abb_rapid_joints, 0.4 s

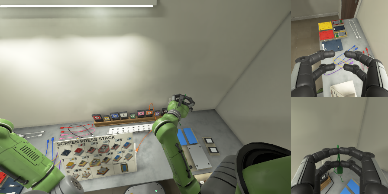R joints -25 -42 61 118 81 99 -83, 451 -281 428, 71 -69 -15, -69 -72 4, 0, tips 18 -6 131, 18 6 131, -18 8 131, -18 -7 131. L joints 45 -17 71 85 114 129 -117, 357 592 328, 16 62 -77, 97 -25 0, 20, tips 18 18 131, 18 -18 130, -18 -18 130, -18 18 130. Torso joints 804. Base. Camera 112 -11 805, 71 -11 -69, -15 -99 0
T_ROB_R: MoveAbsJ [-24.7,-41.7,61.0,117.8,81.1,99.2,-82.6], vmax, fine, tool0;
T_ROB_R: g_MoveTo 0.0;
T_ROB_R: Set_thumb [17.8,-6.4,131.2];
T_ROB_R: Set_index [18.4,5.7,131.4];
T_ROB_R: Set_middle [-18.4,8.0,130.7];
T_ROB_R: Set_ring [-18.4,-6.8,130.9];
T_ROB_L: MoveAbsJ [45.2,-16.7,71.3,85.3,113.9,129.4,-117.4], vmax, fine, tool0;
T_ROB_L: g_MoveTo 19.9;
T_ROB_L: Set_thumb [18.4,18.1,130.7];
T_ROB_L: Set_index [18.4,-17.8,130.4];
T_ROB_L: Set_middle [-18.4,-17.8,130.4];
T_ROB_L: Set_ring [-18.4,17.8,130.4];
Set_torso [804.1];
Set_base [0.0,0.0,0.0];

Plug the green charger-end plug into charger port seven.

T_ROB_R: MoveAbsJ [-35.8,-44.8,40.4,117.0,75.1,86.7,-48.0], vmax, fine, tool0;
T_ROB_R: g_MoveTo 0.2;
T_ROB_R: Set_thumb [18.9,18.8,108.2];
T_ROB_R: Set_index [18.4,-29.2,95.0];
T_ROB_R: Set_middle [-18.4,-26.0,97.2];
T_ROB_R: Set_ring [-18.4,27.2,96.4];
T_ROB_L: MoveAbsJ [45.3,-16.7,71.3,85.3,114.0,129.4,-117.4], vmax, fine, tool0;
T_ROB_L: g_MoveTo 19.7;
T_ROB_L: Set_thumb [18.4,18.2,130.7];
T_ROB_L: Set_index [18.4,-18.2,130.6];
T_ROB_L: Set_middle [-18.4,-18.2,130.6];
T_ROB_L: Set_ring [-18.4,18.3,130.5];
Set_base [-0.1,0.0,0.0];
